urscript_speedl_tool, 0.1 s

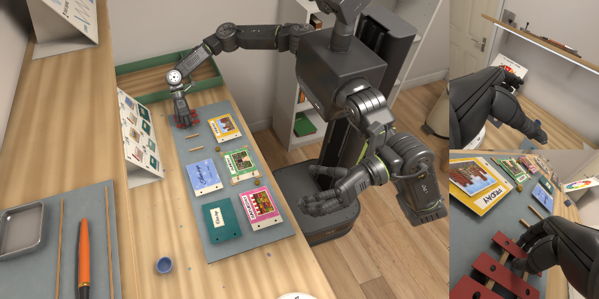R -228 921 942, 1 100 -5, 30 -5 -95, 18, tips 13 23 105, 20 54 105, 5 53 106, -8 34 56, -18 33 50. L 135 536 344, -85 41 33, 39 8 92, 81, tips 13 10 103, 18 -89 104, 3 -90 105, -11 -90 102, -24 -88 86. Base. Camera 946, -6 76 64, 100 7 0

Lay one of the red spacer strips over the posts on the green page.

speedl(in_tool([0.003, -0.002, -0.009, 0.00, 0.00, 0.00]), a=5) # right
rq_move(250) # right
set_thumb([0.005, 0.022, -0.004]) # right
set_index([0.002, -0.013, -0.007]) # right
set_middle([0.000, 0.000, 0.000]) # right
set_ring([0.000, 0.000, -0.015]) # right
set_little([0.000, 0.000, 0.000]) # right
speedl(in_tool([0.000, 0.000, 0.000, 0.00, 0.00, 0.00]), a=5) # left
rq_move(0) # left
set_thumb([0.000, 0.000, 0.000]) # left
set_index([0.000, 0.000, 0.000]) # left
set_middle([0.000, 0.000, 0.000]) # left
set_ring([0.000, 0.000, 0.000]) # left
set_little([0.000, 0.000, 0.000]) # left
set_base([0.000, 0.000, 0.00])
